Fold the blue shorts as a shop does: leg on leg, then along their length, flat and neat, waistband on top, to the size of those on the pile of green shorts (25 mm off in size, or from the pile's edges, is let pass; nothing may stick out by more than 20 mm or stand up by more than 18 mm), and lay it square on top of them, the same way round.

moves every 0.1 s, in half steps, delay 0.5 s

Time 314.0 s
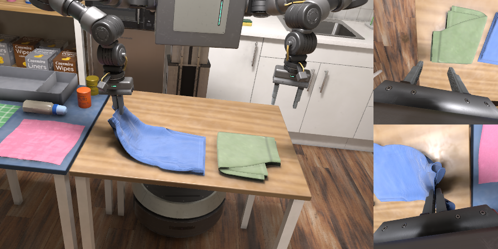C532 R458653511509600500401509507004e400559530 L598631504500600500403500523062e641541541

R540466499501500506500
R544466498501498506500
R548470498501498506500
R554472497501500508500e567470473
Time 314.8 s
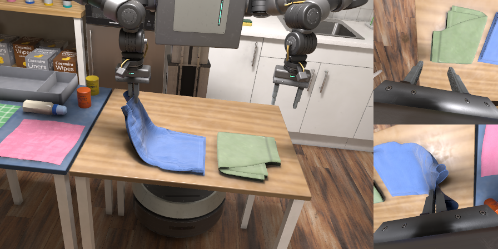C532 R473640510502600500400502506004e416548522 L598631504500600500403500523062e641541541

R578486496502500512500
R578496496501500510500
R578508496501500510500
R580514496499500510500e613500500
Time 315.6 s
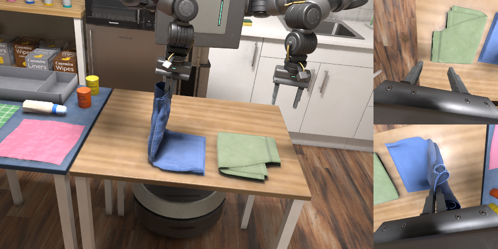C532 R503634508487599501401487506004e458538515 L598631504500600500403500523062e641541541

R550530498499500506500
R546532498499500504500
R540532499501500504500
R536532497501500504500
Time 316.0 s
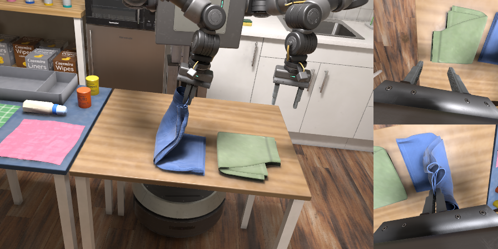C532 R519639507480598501402480506004e480540516 L598631504500600500403500523062e641541541

R532532498
R528530498498500502500
R522528499499500504500
R520524499
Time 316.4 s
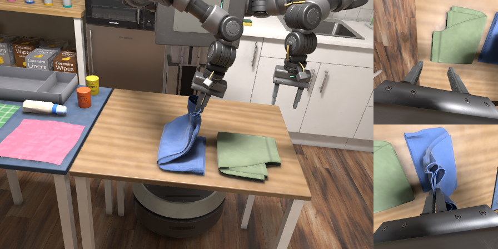C532 R528646506476597502403476506004e493546518 L598631504500600500403500523062e641541541

R520524499500500502500
R516522498500500502500
R510514499
hold
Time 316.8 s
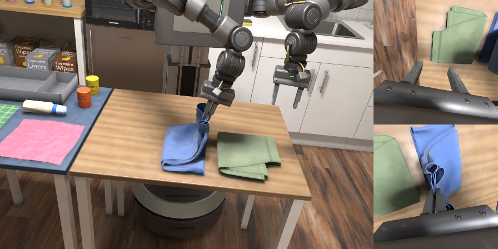C532 R534652506474597502404474506004e502553521 L598631504500600500403500523062e641541541

R500500500
hold
hold
R502504502
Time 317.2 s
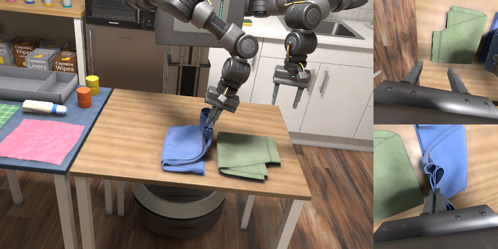C532 R538657506473596502404473506004e507557522 L598631504500600500403500523062e641541541

R506508501
R510512501
R514516498e515522506
R516520498e510540501
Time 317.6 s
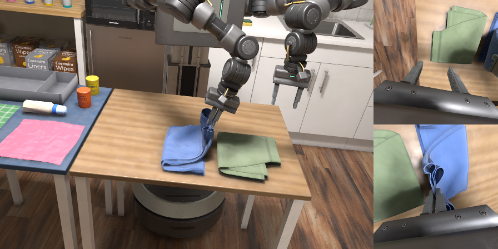C532 R538657506473596502404473506004e507557522 L598631504500600500403500523062e641541541

R516522498e508556501
R514526500e506566503
R514528500e504564501
R510524501500500498500e502548502 Le500500500
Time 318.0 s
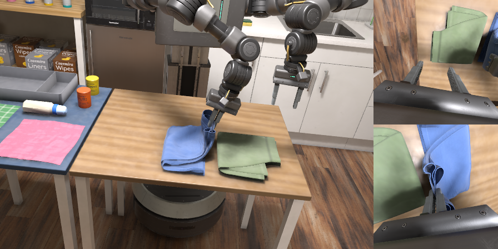C532 R540659505473596502404473506004e509560523 L598631504500600500403500523062e641541541

R508520501e502530504
R506514499498500498500e502514504
R502516502e500516502
R502504500500500498500e494504501
